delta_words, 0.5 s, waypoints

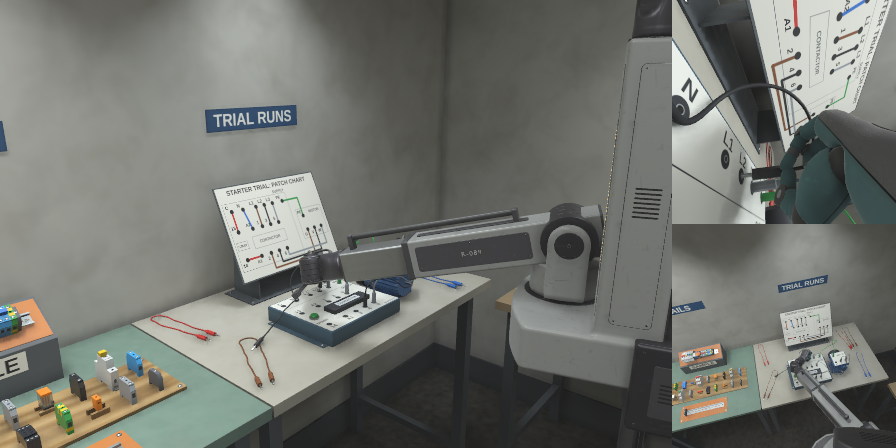R -49 581 1547, 43 67 61, -51 -37 77, 0, tips 14 42 101, 21 50 100, 7 33 72, -8 29 65, -17 30 58. Base. Camera 667, 0 26 97, 100 1 0

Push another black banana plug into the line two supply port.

R left 2 down 4 near 2 tipaway 0t504505499i500496498m500500499r500500499l501500500 B500500500
